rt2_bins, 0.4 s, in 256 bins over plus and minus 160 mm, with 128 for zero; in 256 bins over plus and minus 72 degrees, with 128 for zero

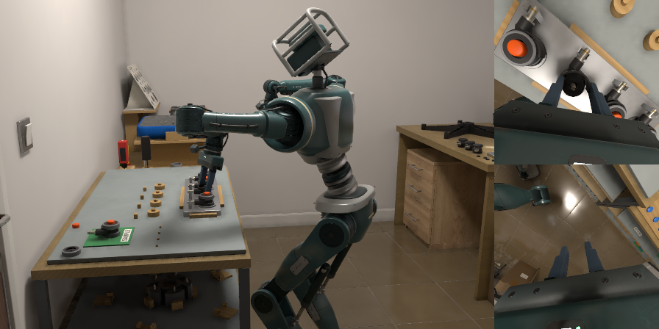R 359 -309 172, 0 0 -100, 100 1 0, 31. L 361 232 72, 14 22 -97, 86 -51 1, 47. Base. Camera -632 1692 585, 47 -85 -24, -87 -49 -2

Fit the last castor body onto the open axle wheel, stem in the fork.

0 128 128 128 128 128 128 184 129 129 125 128 129 128 170 128 128 128
